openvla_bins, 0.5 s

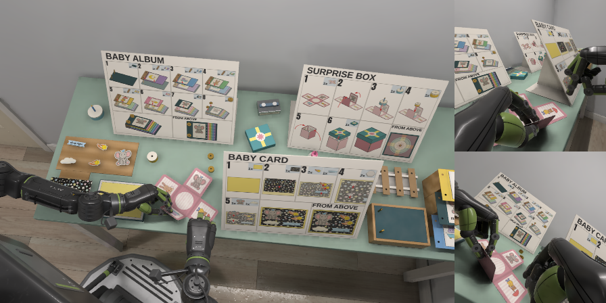R -90 209 1062, -4 -10 99, 8 -99 -10, 0, tips 22 44 80, 17 48 125, 6 44 75, -10 40 66, -22 38 59. L -183 179 1117, 62 53 58, -62 78 -4, 0, tips 15 -40 124, 23 -51 125, 6 -52 125, -10 -42 56, -22 -42 50. Base. Camera 1147, 0 -42 -91

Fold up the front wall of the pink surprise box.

128 128 128 128 128 128 0 128 128 128 128 128 128 128 128 128 128 128 128 128 128 128 117 118 134 128 153 181 0 128 128 128 128 128 128 128 128 128 128 128 128 128 128 128 128 128 128
